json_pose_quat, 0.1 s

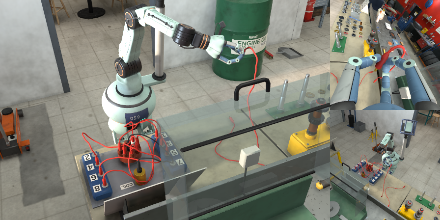R 574 326 609, 40 85 -35, 90 -43 0, 8, tips 0 -18 145, 5 7 142, -6 7 141. Base. Camera 1617 -423 1280, -74 29 -60, 38 92 -3
{"arm": {"position": [0.574, 0.326, 0.609], "rotation": [0.304, -0.693, -0.441, -0.482], "gripper": 0.008, "thumb": [0.000, -0.018, 0.145], "index": [0.005, 0.007, 0.142], "middle": [-0.006, 0.007, 0.141]}, "base": [0.000, 0.000, 0.000]}

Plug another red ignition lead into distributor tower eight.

{"arm": {"rotation": [0.304, -0.693, -0.441, -0.483], "gripper": 0.009, "thumb": [0.000, 0.006, 0.132], "index": [-0.016, -0.010, 0.124], "middle": [0.012, -0.007, 0.126]}}
